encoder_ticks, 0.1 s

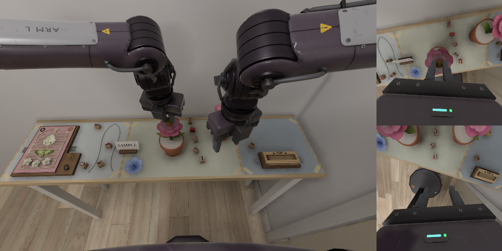R joints 129 34 -114 124 -71 25 156, 380 -109 231, 0 0 -100, 38 -92 0, 50. L joints 113 25 -109 104 -70 7 155, 497 53 198, 20 -6 -98, -25 -97 1, 17. Torso joints 727. Base. Camera 131 -2 631, 62 -1 -79, -2 -100 0
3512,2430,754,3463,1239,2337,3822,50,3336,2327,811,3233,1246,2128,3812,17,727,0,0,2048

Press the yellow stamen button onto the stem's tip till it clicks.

3512,2430,753,3461,1239,2338,3821,50,3331,2328,808,3232,1250,2124,3809,10,727,0,0,2048
